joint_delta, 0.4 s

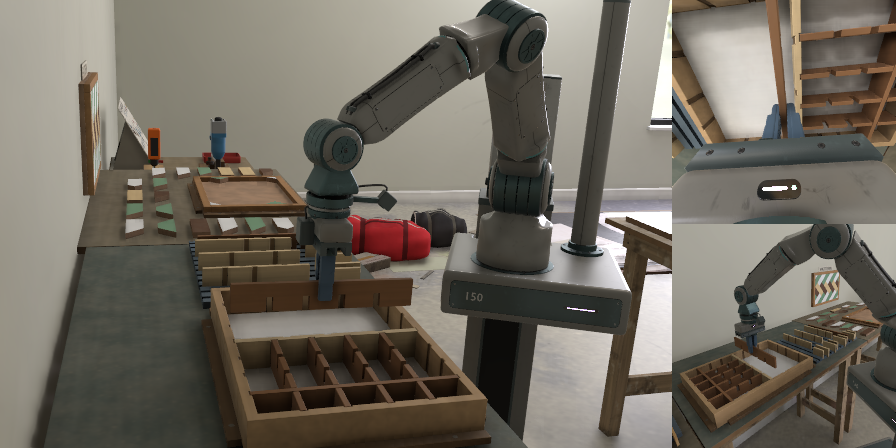R joints 7 36 -35 95 23 55 12, 512 -289 111, 0 -2 -100, 89 46 -1, 8. Torso joints 487. Base. Camera 1538 -55 502, -94 -20 -26, -22 97 5

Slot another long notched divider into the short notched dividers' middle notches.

R447578505368523557593492 B500500500
